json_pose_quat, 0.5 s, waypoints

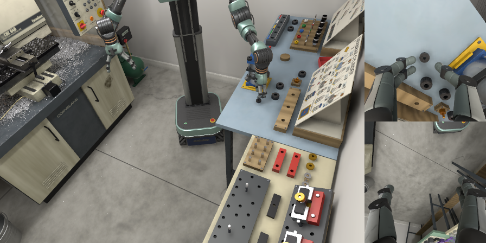R 438 -361 1097, 12 2 -99, 0 100 2, 126, tips 0 -75 146, 12 74 147, -12 74 147. L 563 371 908, -1 0 -100, -100 -10 1, 38, tips 0 28 145, 12 -27 146, -12 -27 147. Base. Camera 1573 85 1866, -67 -11 -74, 1 99 -15
{"right": {"position": [0.438, -0.361, 1.097], "rotation": [0.058, -0.001, 0.998, 0.012], "gripper": 0.126, "thumb": [0.000, -0.075, 0.146], "index": [0.012, 0.074, 0.147], "middle": [-0.012, 0.074, 0.147]}, "left": {"position": [0.563, 0.371, 0.908], "rotation": [0.002, 0.740, -0.673, -0.002], "gripper": 0.038, "thumb": [0.000, 0.028, 0.145], "index": [0.012, -0.027, 0.146], "middle": [-0.012, -0.027, 0.147]}, "base": [0.000, 0.000, 0.000]}

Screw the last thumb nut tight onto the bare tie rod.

{"left": {"position": [0.563, 0.371, 0.859], "rotation": [0.003, 0.737, -0.676, 0.001], "middle": [-0.012, -0.026, 0.146]}}
